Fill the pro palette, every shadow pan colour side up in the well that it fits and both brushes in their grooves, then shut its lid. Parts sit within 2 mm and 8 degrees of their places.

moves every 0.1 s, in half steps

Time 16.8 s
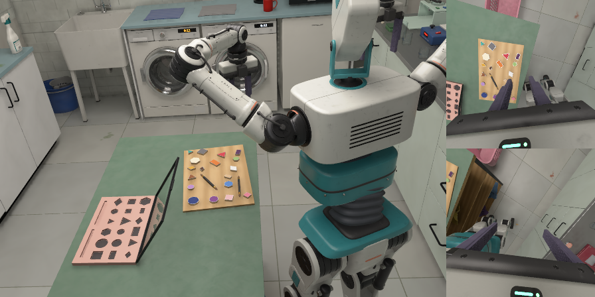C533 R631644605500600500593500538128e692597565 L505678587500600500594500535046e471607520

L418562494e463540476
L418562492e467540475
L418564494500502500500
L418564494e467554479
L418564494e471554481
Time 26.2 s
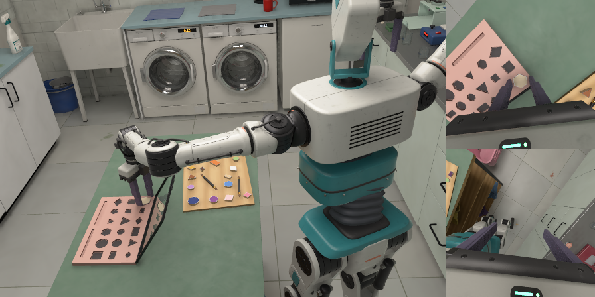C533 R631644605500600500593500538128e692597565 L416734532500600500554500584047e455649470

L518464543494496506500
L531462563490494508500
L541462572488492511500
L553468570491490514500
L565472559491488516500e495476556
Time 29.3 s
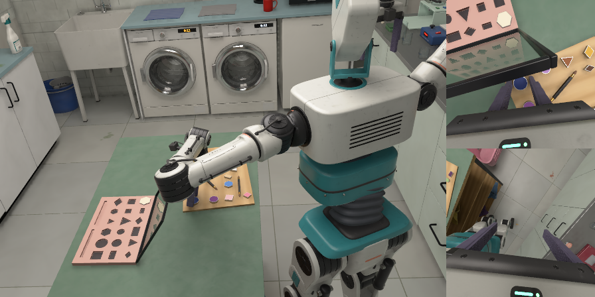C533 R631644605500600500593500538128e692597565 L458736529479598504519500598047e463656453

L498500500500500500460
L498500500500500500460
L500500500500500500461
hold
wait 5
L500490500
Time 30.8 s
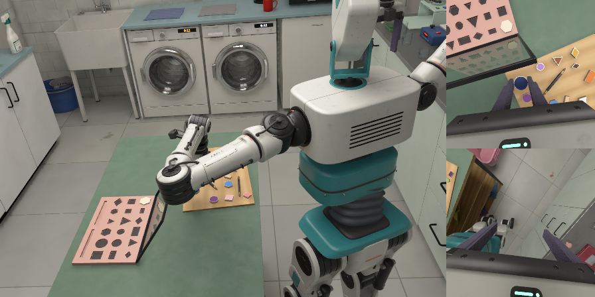C533 R631644605500600500593500538128e692597565 L461721529481598505519499598038e464656451

L514398497500502492500
L510398494500502490500
L497400486501502488500
L481406479501502488500
L459424468501502486500
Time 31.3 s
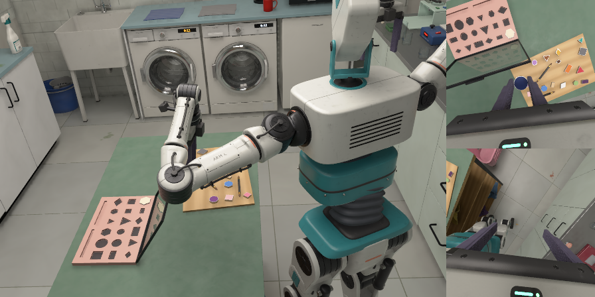C533 R631644605500600500593500538128e692597565 L461694526490599507521496598038e463656452

L438448459501504486500e509496486
L420480454502504490500e519488469
L414506452500504492500e521480467
L412526452500504496500e521476469
L412538456e517474475
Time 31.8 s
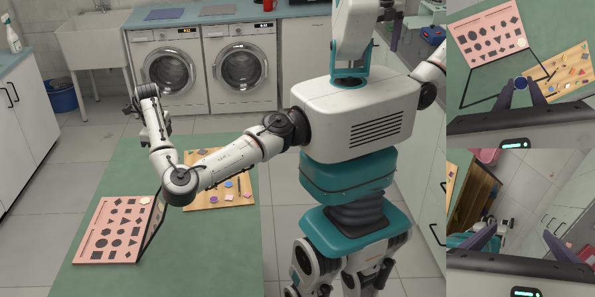C533 R631644605500600500593500538128e692596565 L441690514502600508525492597038e468653445

L414548458500502502500e513480481
L416554458500502502500e508494492
L418558458500502504500
L420562458498502506500
L424564455498502506500
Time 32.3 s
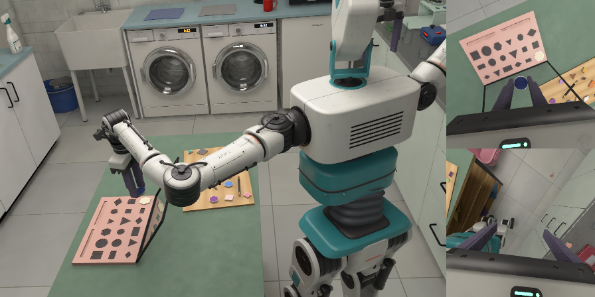C533 R631644605500600500593500538128e692597565 L419704503501600508527492596038e469650443

L424566455498504506500
L424566455498502508500
L426566453496502510500
L426566451496502510500
L428564453498502510500
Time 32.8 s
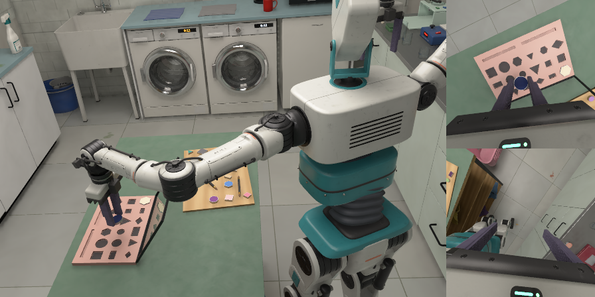C533 R631644605500600500593500538128e692597565 L399721491496600507530494595038e466650447

L436554459498500510500
L450544466496500510500
L469530479
L483518489
L492508494
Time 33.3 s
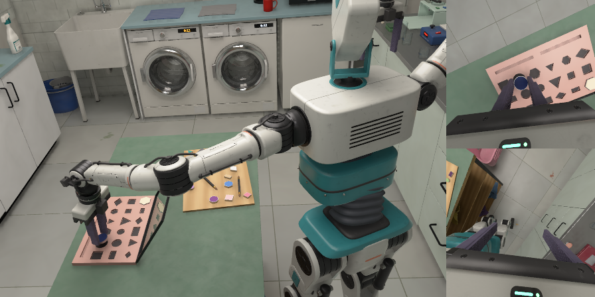C533 R631644605500600500593500538128e692597565 L388732484491599506530497595038e463650452

hold
hold
L500500500
L500502500
L500508500
L500514500
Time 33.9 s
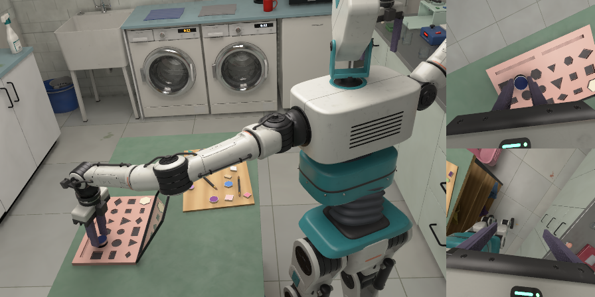C533 R631644605500600500593500538128e692597565 L388733483490599506530497595038e463650452

L498512502
L498508500
L498504500
L496502500
L496502500500500504500
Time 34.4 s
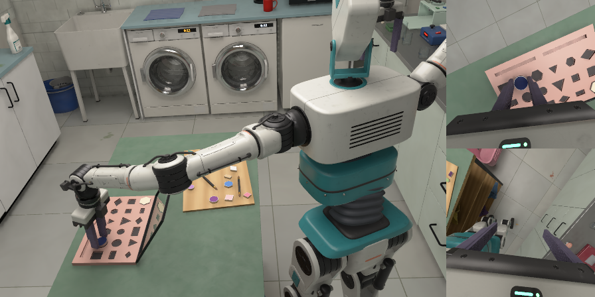C533 R631644605500600500593500538128e692597565 L387735484490599506530497595038e462650454

L498504500500500508500
L500504500500500510500e517506477
L502502500501500512500
L502502502502500510500
L502502500502500506500
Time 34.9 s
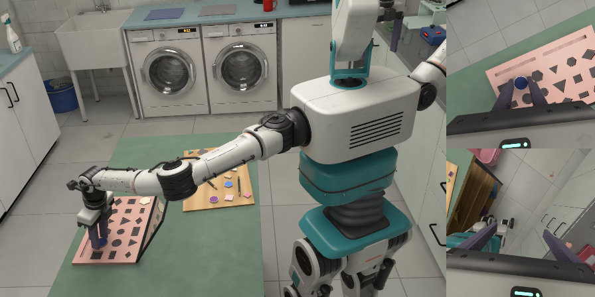C533 R631644605500600500593500538128e692597565 L387736484481598507530499595038e466651448

hold
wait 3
L500502502500500500510
L500502502500500500506
hold
hold
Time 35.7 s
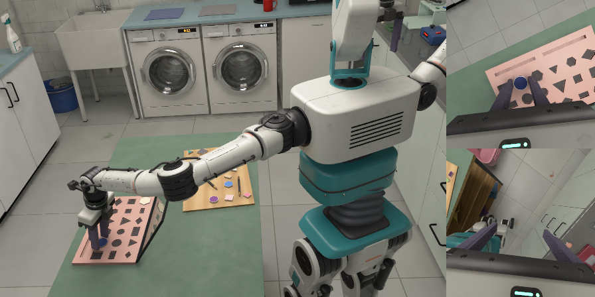C533 R631644605500600500593500538128e692597565 L387736484480598507530500595044e466651447

L500502500
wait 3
L502492500
L506482506
L517474527498502500500
L530470549
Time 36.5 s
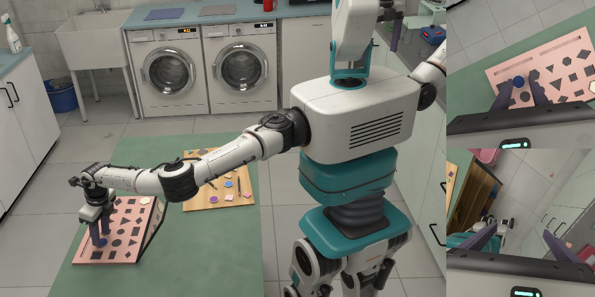C533 R631644605500600500593500538128e692597565 L389732486480598506531500595044e467650446

L539472568498504498500
L546474582498504498500
L548478592498506498500
L548480592498506498500
L548482592498508496500
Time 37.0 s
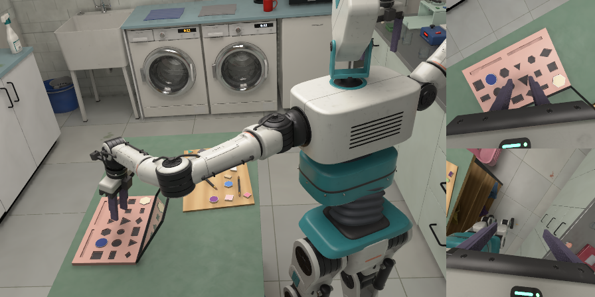C533 R631644605500600500593500538128e691597565 L402725508481598505535502594044e464649450

L548484590496508496500
L550486590496508496500
L552490592496510494500
L554492590498510494500
L556492588498510494500
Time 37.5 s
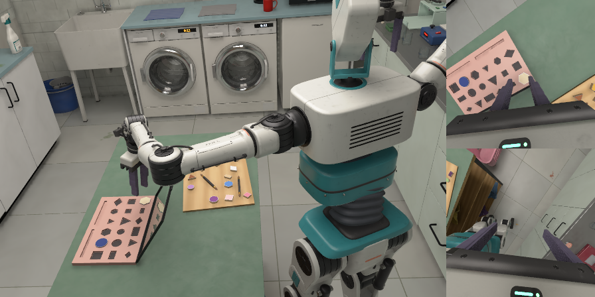C533 R631644605500600500593500538128e692597565 L416722533485599502543504590044e457649463

L560494585498510494500
L564498585498510494500
L566502583498508494500e483496567
L568502581498508494500e485494567
L572504577500508494500e489496565
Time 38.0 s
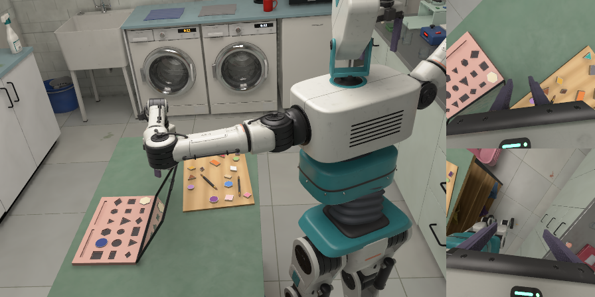C533 R631644605500600500593500538128e692596565 L433721556490600501550504586044e453649481

L573508573500508494500e491502566
L575508573500508494500e497502568
L577508573500506494500e499500572
L577510571500506496500
L579512569500506496500
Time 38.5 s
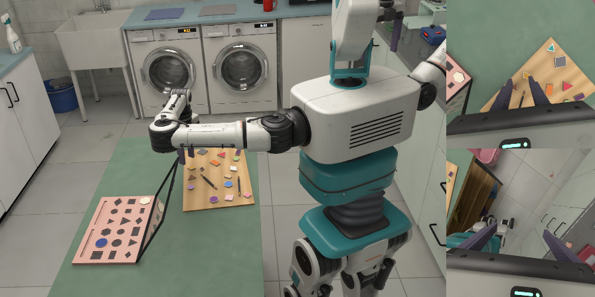C533 R631644605500600500593500538128e692596565 L454724575495600500556503583044e452649501

L579514567500504496500
L581514566500504496500
L581514564502504496500
L579516563502504496500e525506573
L566516553502504496500e525504563
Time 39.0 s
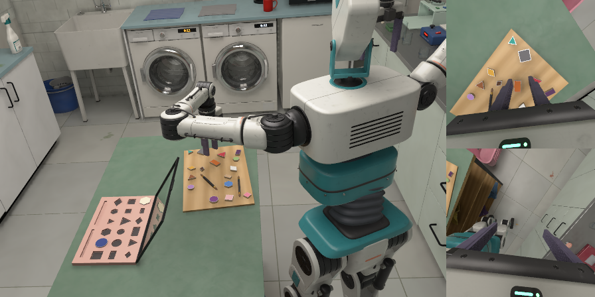C533 R631644605500600500593500538128e692596565 L476728593498600500559501581044e458652521

L554514542e520504545
L533512527
L517508515
L506504506500500498500
L502502500
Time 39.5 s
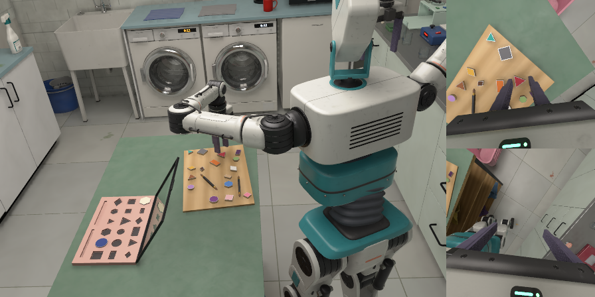C533 R631644605500600500593500538128e691597565 L485730600500600500560500580044e461653529

hold
hold
L504512496
L508522492
L506524492
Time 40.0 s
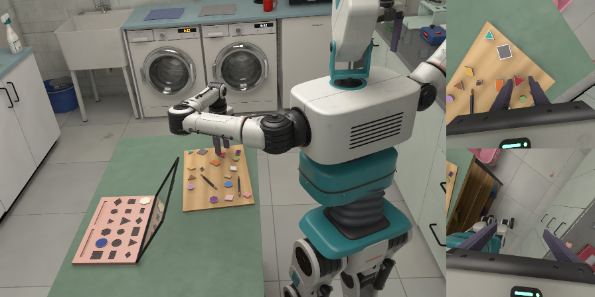C533 R631644605500600500593500538128e691597565 L485733599500600500560500580044e461654528

L500520498
L500514500
L500508500
L500504500
hold
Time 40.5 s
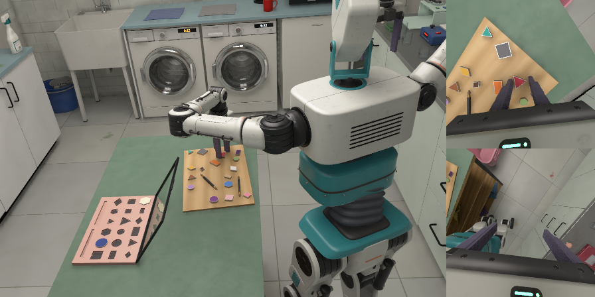C533 R631644605500600500593500538128e691597565 L485736598500600500560500580044e461656528

hold
hold
L500500500500498500460
L500500500500498500460
L500500500500500500460
L500500500500500500464
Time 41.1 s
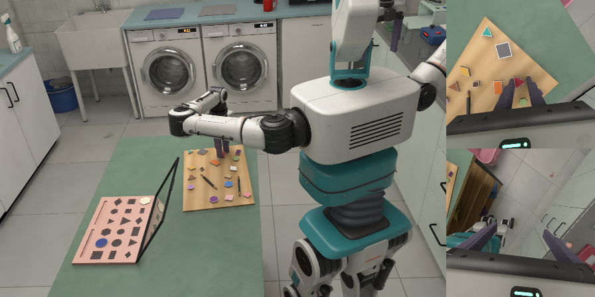C533 R631644605500600500593500538128e691597565 L485736598500600500560500580033e461656528

hold
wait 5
L498488498
L494478494500502500500
L477470483502506500500
L459468468502508500500
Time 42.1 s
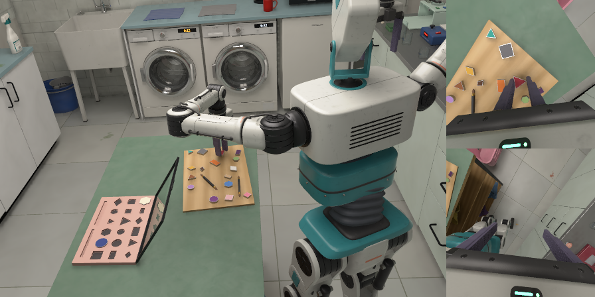C533 R631644605500600500593500538128e691597565 L483732597500600501561500579033e460654526

L438470455502512500500
L425474445502516502500e475484431
L421478441502518502500e476482421
L419482442502520502500
L417486442502522500500
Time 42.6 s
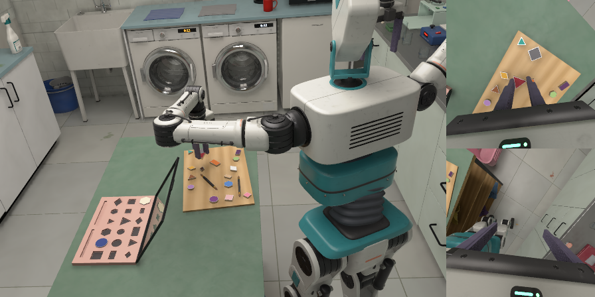C533 R631644605500600500593500538128e692597565 L464726582499600504572498569033e453651506

L417486442502522500500
L417490440502522502500
L419492440502524502500
L421494437502524502500
L421496435502524502500
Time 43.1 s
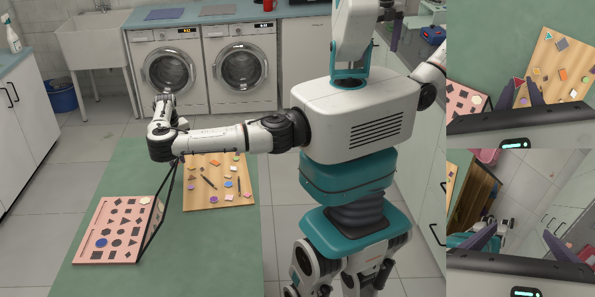C533 R631644605500600500593500538128e691597565 L441723566500600506586496551033e452650487

L423498433500526502500
L427500431500526502500
L429502427502526502500
L432506423502528502500
L438508419500528502500
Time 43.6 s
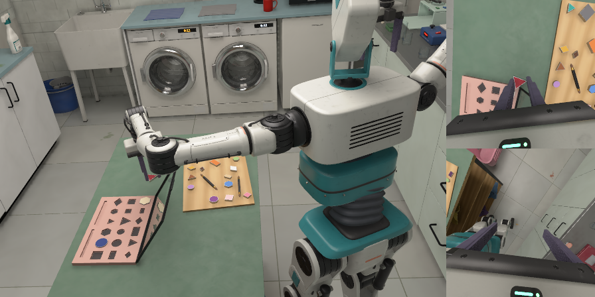C533 R631644605500600500593500538128e691597565 L421723546501600508596496528033e454650474

L444512416500526500500
L450514412500526500500
L456518410500524500500
L462520408498522500500
L470522409498522500500
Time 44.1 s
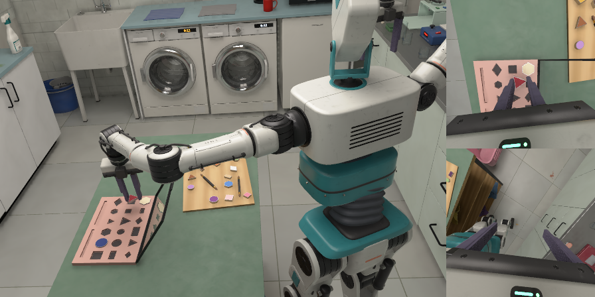C533 R631644605500600500593500538128e691597565 L408727522504600508600496505033e457650464

L476522421500518500500
L483520439500512500500
L490516462
L495514480498502502500
hold
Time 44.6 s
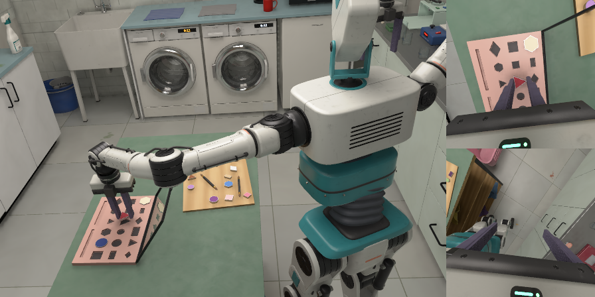C533 R631644605500600500593500538128e691597565 L404732508504600507600496495033e459649459

hold
hold
L500508498
L500514498
L500514498
